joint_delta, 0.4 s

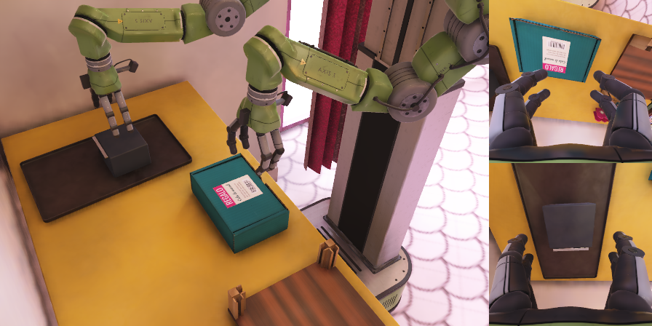R joints 12 27 19 53 138 122 34, 601 -308 165, 0 0 -100, -3 100 0, 126, tips 18 -74 147, 18 74 147, -18 74 147, -18 -74 147. L joints -27 -28 53 92 50 -142 0, 395 60 215, 14 2 -99, -17 99 0, 70, tips 18 43 147, 18 -43 146, -18 -43 147, -18 43 147. Torso joints 800. Base. Camera 790 704 922, -36 -62 -69, -86 50 0

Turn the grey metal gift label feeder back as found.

done
